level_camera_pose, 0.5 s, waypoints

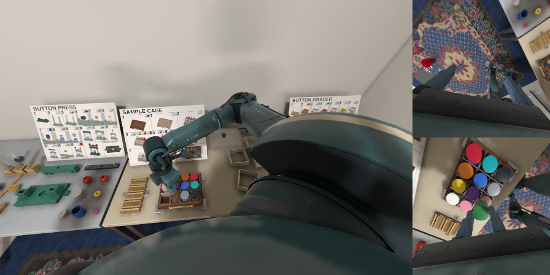R -142 503 264, 1 100 -1, 76 -1 -65, 34. L -482 277 -78, 0 100 0, 71 0 71, 110. Base. Head -45 43. Camera 1405, 0 68 73, 100 0 0
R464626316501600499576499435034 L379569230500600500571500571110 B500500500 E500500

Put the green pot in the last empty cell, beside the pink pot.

R456632313500600499576499435000 L380569230500600500571500571110
